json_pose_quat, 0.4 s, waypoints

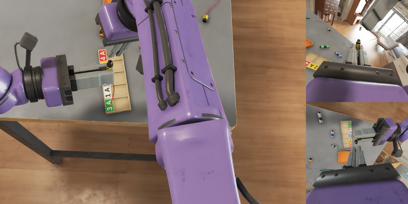R 519 -134 237, 11 36 -92, -28 91 32, 4. L 502 -110 169, 12 -98 -15, -92 -17 36, 11. Camera 200 -170 769, 36 -4 -93, -11 -99 0
{"right": {"position": [0.519, -0.134, 0.237], "rotation": [0.080, -0.127, 0.973, 0.176], "gripper": 0.004}, "left": {"position": [0.502, -0.110, 0.169], "rotation": [0.516, 0.650, -0.388, 0.400], "gripper": 0.011}}

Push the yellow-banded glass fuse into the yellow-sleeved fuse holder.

{"right": {"position": [0.514, -0.133, 0.229], "rotation": [0.080, -0.139, 0.972, 0.170]}, "left": {"position": [0.503, -0.111, 0.169], "gripper": 0.000}}
